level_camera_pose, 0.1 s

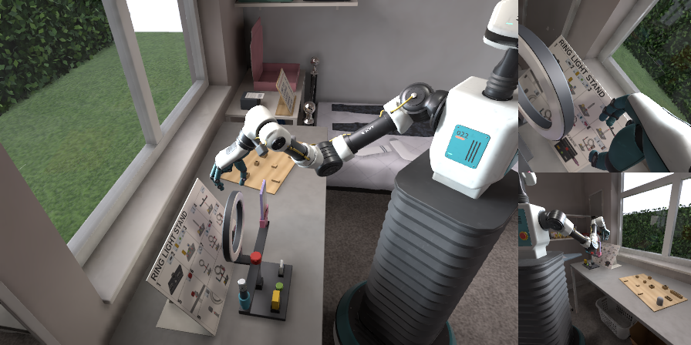R -115 658 770, 0 100 0, -98 0 -20, 48, tips 15 15 125, 24 78 125, 6 78 125, -10 40 66, -22 39 59. Base. Camera 1002, -3 63 78, 100 4 0
R471665442500600500402500480048t500500500i500500500m500500500r500500500l500500500 B500500500

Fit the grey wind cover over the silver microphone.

R471674452500600500402500482048r500500499
